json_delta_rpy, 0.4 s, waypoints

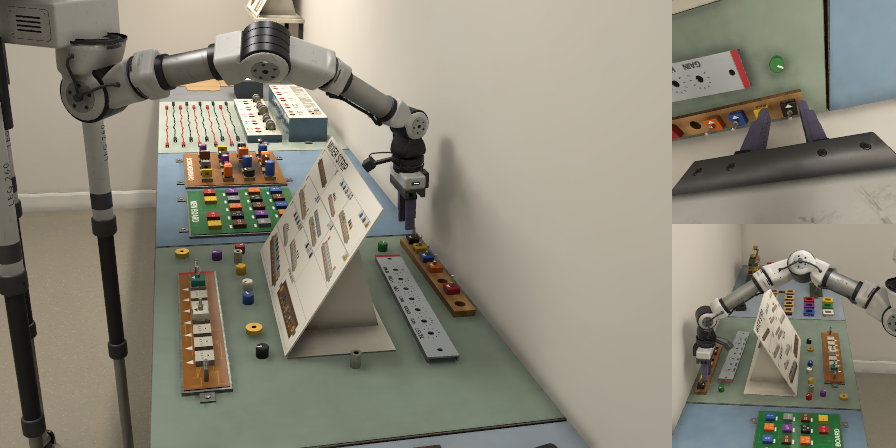R 828 268 73, 5 3 -100, -50 87 0, 40. Base. Camera 1088 -1189 670, -26 89 -39, 95 30 4

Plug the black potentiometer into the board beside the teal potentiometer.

{"arm": {"position": {"x": 16.4, "y": 14.0, "z": -21.0}, "rotation": {"roll": 0.0, "pitch": 0.0, "yaw": -0.5}}, "base": {"forward": 0.1, "left": -0.2, "turn_left": 0.0}}
